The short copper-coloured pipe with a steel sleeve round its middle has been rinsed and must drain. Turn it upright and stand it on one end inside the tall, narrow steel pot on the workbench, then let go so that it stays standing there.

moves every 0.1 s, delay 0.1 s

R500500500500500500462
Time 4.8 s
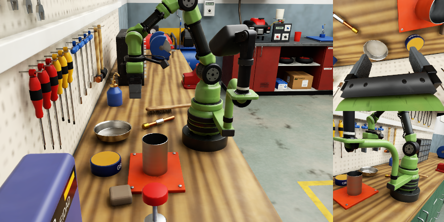C522 R472579494500600500506500400094

R500500502500503500500
R500501505500507500500
R501503509500513500500
R501504512500518500500
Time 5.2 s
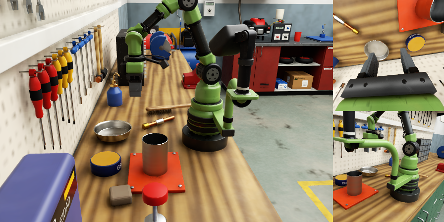C522 R472579494500600500503500400056

R502506515500522500500
R502506517500525500500
R502507518500526500500
R502508518500526500500
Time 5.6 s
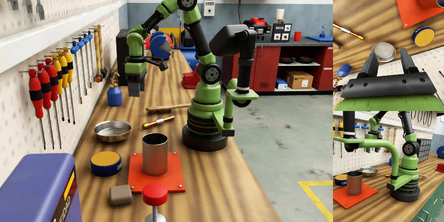C522 R473581499500600500479500402056

R502509518500526500500
R502509519500526500500
R502510519500526500500
R502510519500525500500
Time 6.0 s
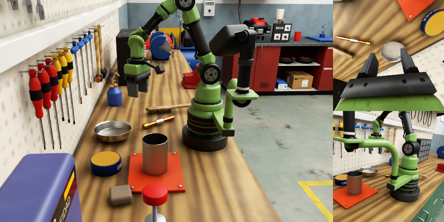C522 R473584505500600499453499412056

R503511519501526500500
R503512519501526500500
R502512519501526500500
R502513519500525500500
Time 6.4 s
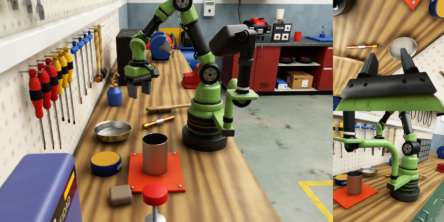C522 R474587511500600500430500429056

R502513519500525500500
R502514519500526500500
R502514519500526500500
R502515519500526500500
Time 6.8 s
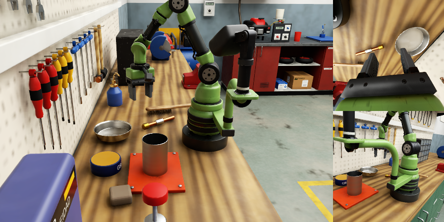C522 R474592517500600500413500451056

R502516518500526500500
R502516518500526500500
R502517517500526500500
R502518517501525500500
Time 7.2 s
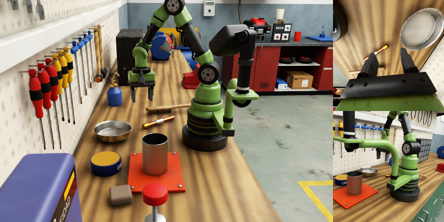C522 R475597522500600499403500477056

R502518516501525500500
R502519516500526500500
R502519515500526500500
R502520515500526500500
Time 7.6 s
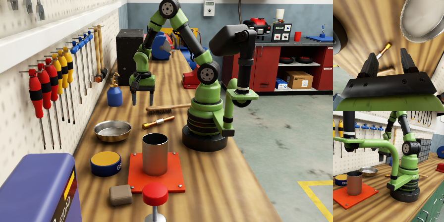C522 R476603528500600500400500508056

R502520514500525500500
R502521513500525500500
R501521512500526500500
R501522511501526500500
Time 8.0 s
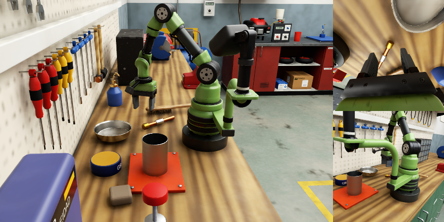C522 R476609532500600499405500532056

R501522511501526500500
R501523510500526500500
R501523509500525500500
R501523507500524500500
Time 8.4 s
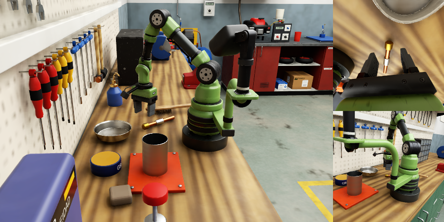C522 R476616535500600500418500557056

R501520506500521500500
R501516504500517500500
R501511503500512500500
hold
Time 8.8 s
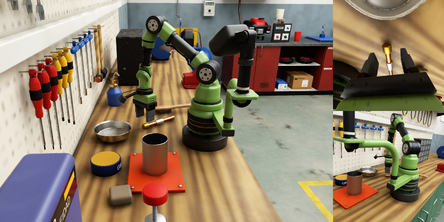C522 R476622537500600500433500574056

hold
hold
hold
R500503499
R501514498
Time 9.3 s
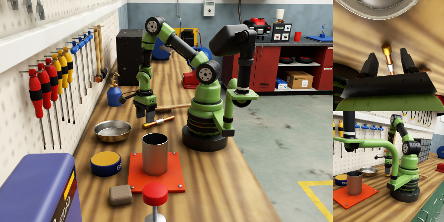C522 R477623537500600500436500577056

R502525496
R502528496
R502524497
R501515499
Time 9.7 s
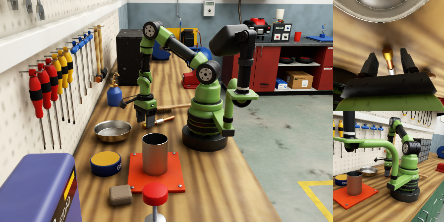C522 R477629536500600500436500576056

hold
hold
R500501500500501500460
R500500500500501500460
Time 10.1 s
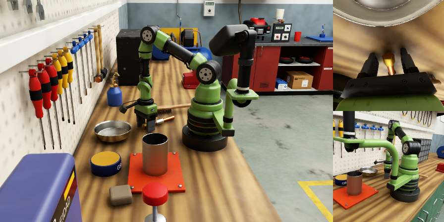C522 R477633536500600500436500576056

R500500500500500500460
R500500500500500500469
hold
hold
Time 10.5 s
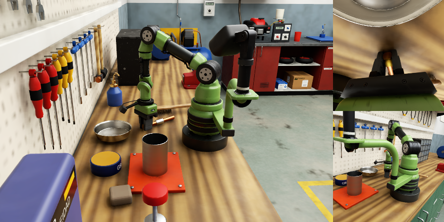C522 R477633536500600500436500577019

hold
hold
R500491500499499500500
R501480498498498501500
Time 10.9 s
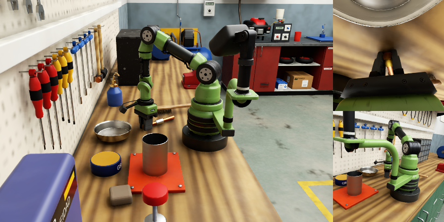C522 R477633536500600500436500577019

R501466495495495502500
R501455490491493503500
R501448483486489505500
R502443476483486506500
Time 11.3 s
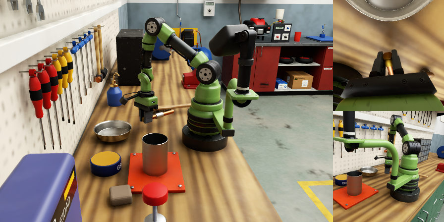C522 R477622535498600494432503574019

R503443470480485507500
R504444464480484507500
R505447459479484507500
R506449454479483506500
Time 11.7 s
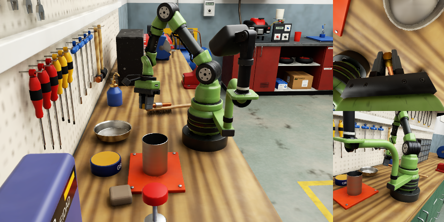C522 R478604525494596474421511561019

R507452450479483506500
R508454446480483506500
R510457443480483506500
R510459440479484507500
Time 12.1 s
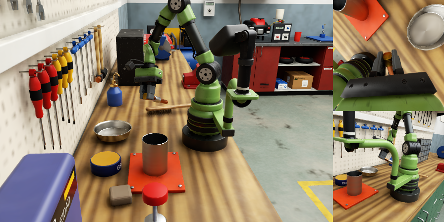C522 R480590510494588453411517543019

R511462437479484506500
R511464435479484506500
R512466433479483506500
R513468431479483506500
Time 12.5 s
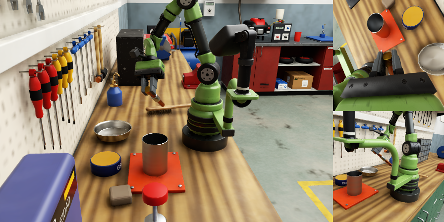C522 R484578491498575434404517523019

R513470430479483507500
R514472429479484506500
R514474429479484506500
R514477429480484506500
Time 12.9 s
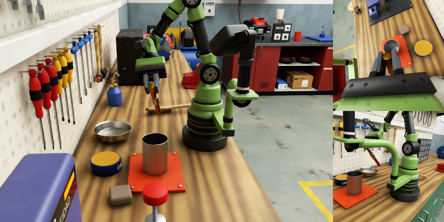C522 R488567466507557418401512500019

R513480432481484506500
R513483436482485506500
R511486446484487505500
R510490457487490504500
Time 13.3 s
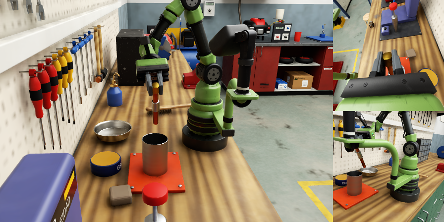C522 R491562448516542411401504484019

R506494472492493502500
hold
R502499493
hold
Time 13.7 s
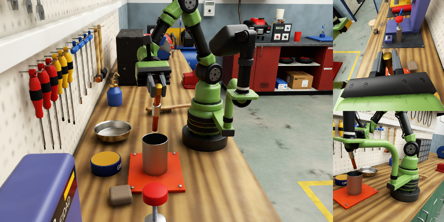C522 R493560439522535409403500477019

hold
R500500500500500500500
R500501501
R499508504497500499500
R498517509493500498500
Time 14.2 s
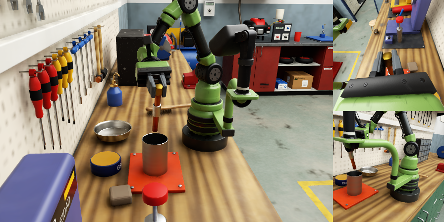C522 R494560439522534409403500476019

R496529515488500497500
R495539521484500496500
R494546524482500496500
R494549525482501496500
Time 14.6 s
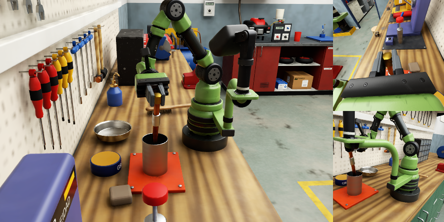C522 R492569443524521405403500476019

R495547523483501497500
R496543520486501497500
R497534514491500498500
R499525508495500499500
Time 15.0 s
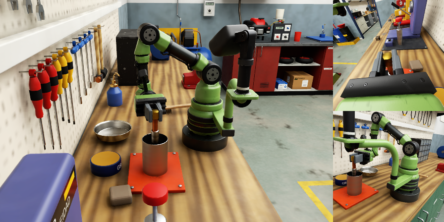C522 R491584450524503403403500476019

R500515503
hold
R500503500
hold
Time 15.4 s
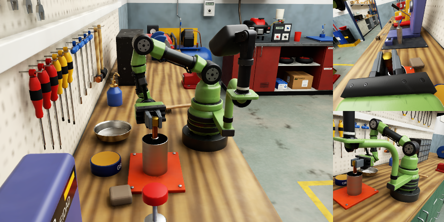C522 R490589452524500403403500476019

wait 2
R500501500
R500503500
R500505500
R500506500
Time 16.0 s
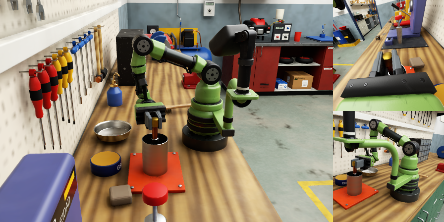C522 R490589452524500403403500476019

R500506500
R500506500
R500500500
hold
hold
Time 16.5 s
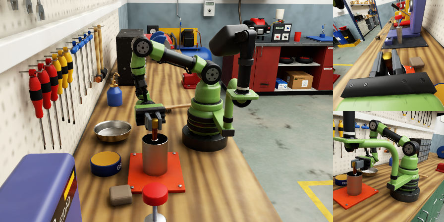C522 R490590452524500403403500476019

hold
hold
hold
R500500500500500500525
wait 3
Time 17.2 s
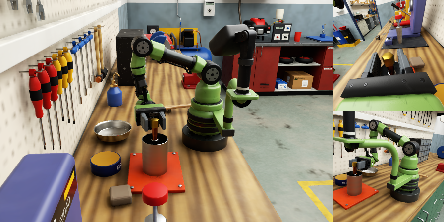C522 R490590452524500403403500476044

R499499504500500500540
R497496513500500500540
R494490525500500500529
R491483537
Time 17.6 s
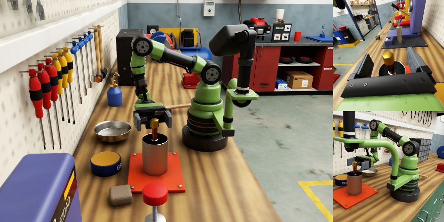C522 R490589454524500403403500476092

R490475545
R489467549
R490463546
R492463538
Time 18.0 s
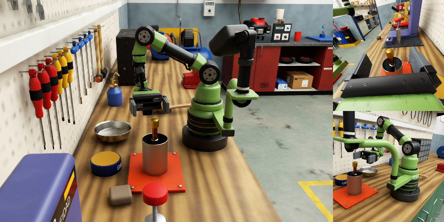C522 R486580469523500403403500477094

R494471527
R497482516
hold
hold
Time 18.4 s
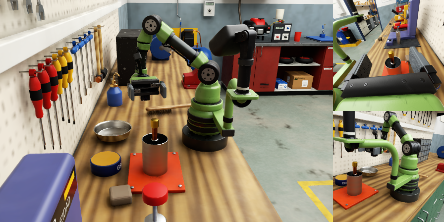C522 R485573476524500403403500476094

hold
R500499500500500500500
hold
hold
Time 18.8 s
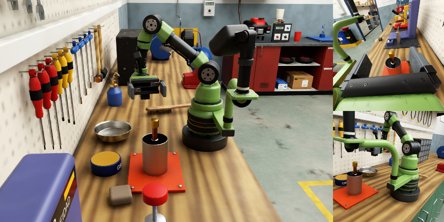C522 R485573476524500403403500476094

hold
hold
hold
hold
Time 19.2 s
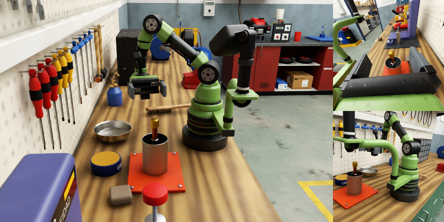C522 R485573476524500403403500476094

done
